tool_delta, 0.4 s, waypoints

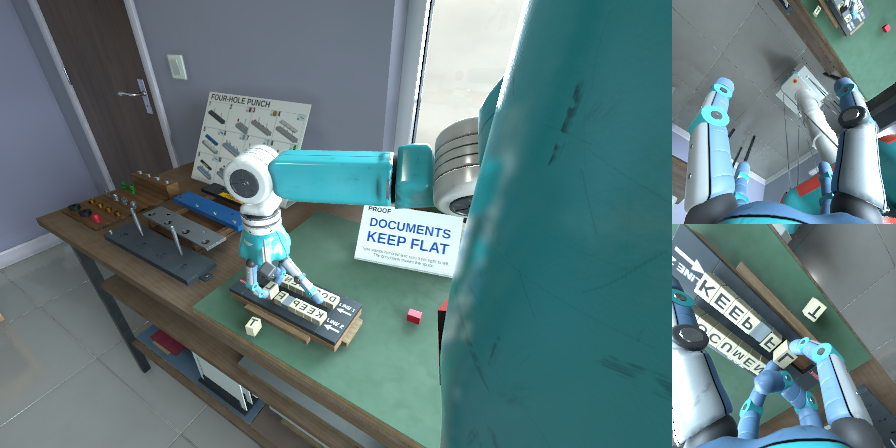R -117 386 410, -1 100 0, -86 -1 51, 73, tips 0 -104 101, 17 0 125, 0 -17 79, -15 0 124. L -202 -12 104, 0 100 0, 50 0 87, 126, tips 0 73 123, 73 0 123, 0 -73 123, -73 0 123. Base. Head -60 32. Camera 466, 0 53 85, 100 0 0

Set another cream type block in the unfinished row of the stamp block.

R496499513500500499499t500499500i494500498m500500500r505500498 L500500500 B500500500
